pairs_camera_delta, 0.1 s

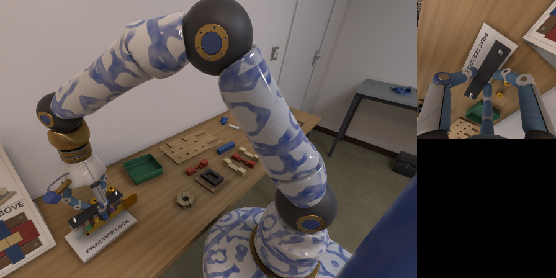R -285 165 524, -2 86 51, -80 -32 51, 29, tips 0 -27 146, 16 12 144, -16 12 144. Base. Camera 529, 5 -84 -54

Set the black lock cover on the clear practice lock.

position x=+0 y=+0 z=+0 grip=-2 thumb thumb_x=+0 thumb_y=+2 thumb_z=-1 index index_x=+3 index_y=-1 index_z=+0 middle middle_x=-3 middle_y=-1 middle_z=+1 | base forward=+0 left=+0 turn_left=+0.0
